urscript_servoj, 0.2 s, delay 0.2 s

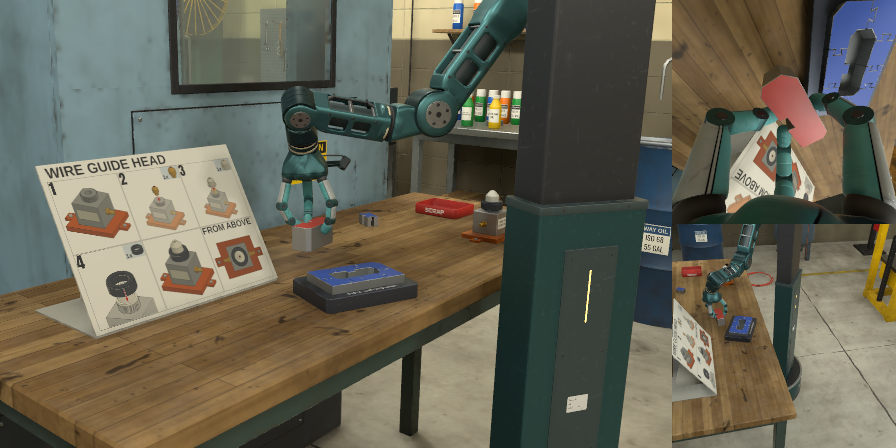R joints -85 28 71 -34 -110 -83, 166 426 116, -11 -2 -99, -92 38 9, 33, tips 0 -16 146, 36 21 154, -15 8 146. Torso joints 842. Base. Camera -1198 867 460, 91 -34 -23, -34 -94 2
servoj([-1.4771, 0.4973, 1.2434, -0.6020, -1.9209, -1.4557])
rq_move(199)
set_thumb([0.000, -0.016, 0.146])
set_index([0.036, 0.021, 0.154])
set_middle([-0.015, 0.008, 0.146])
set_torso([0.842])
set_base([0.000, 0.000, 0.0000])

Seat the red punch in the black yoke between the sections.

servoj([-1.4762, 0.5007, 1.2532, -0.6022, -1.9350, -1.4658])
rq_move(224)
set_thumb([0.000, -0.001, 0.137])
set_index([-0.015, -0.009, 0.122])
set_middle([0.005, -0.003, 0.131])
set_base([-0.070, 0.004, -0.1209])
